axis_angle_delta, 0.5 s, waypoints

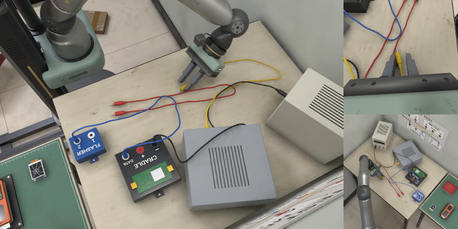R 321 -421 17, -70 -14 -70, -19 98 0, 23. Base. Camera 80 -816 757, 19 38 -90, 91 -42 1

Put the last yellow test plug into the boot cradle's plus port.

position: 0.0 0.1 -0.4; gripper: 0.0
base: 0.0 0.0 0.0
